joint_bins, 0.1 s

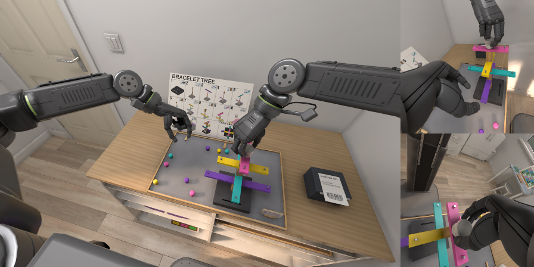R joints 106 28 -105 98 130 -72 -73, 433 -38 308, 12 -12 -99, -68 71 -17, 31, tips 13 18 105, 20 61 105, 5 62 106, -9 34 55, -18 33 50. L joints 89 67 -92 111 123 -53 -8, 435 161 299, -38 -32 -87, -64 77 0, 17, tips 13 -19 105, 13 -61 106, 5 -36 62, -8 -34 56, -18 -33 50. Torso joints 805. Base. Camera 131 21 674, 65 17 -74, 26 -97 0

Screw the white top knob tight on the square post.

128 125 127 124 130 121 112 42 128 130 128 128 126 128 128 126 128 128 128 128 128 128 128 128 128 128 128 128 128 128 55 128 128 128 128 128 128 128 128 128 128 128 128 128 128 128 128 128 128 128
